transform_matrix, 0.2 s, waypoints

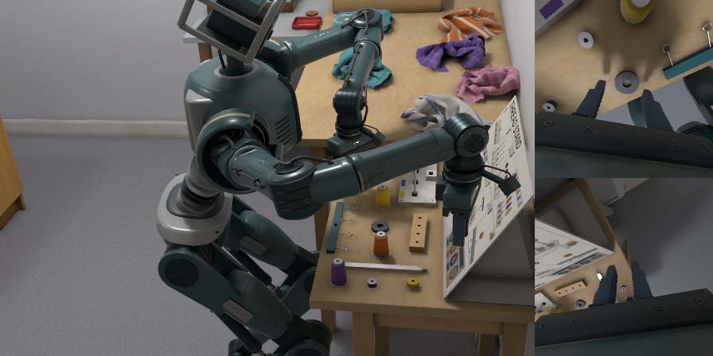R 478 -419 203, 1 0 -100, -33 -94 -1, 22. L 279 60 45, 0 0 -100, -75 -66 1, 55. Base. Camera 290 -1539 1021, -12 85 -52, 99 8 -9
right matrix: 0.944 -0.330 0.006 0.478 -0.330 -0.944 0.003 -0.419 0.005 -0.005 -1.000 0.203; gripper: 0.022
left matrix: 0.656 -0.755 -0.005 0.279 -0.755 -0.656 -0.003 0.060 -0.001 0.006 -1.000 0.045; gripper: 0.055
base: 0.000 0.000 0.000

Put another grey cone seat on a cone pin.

left matrix: 0.642 -0.766 -0.003 0.276 -0.766 -0.642 -0.003 0.058 0.000 0.004 -1.000 0.033
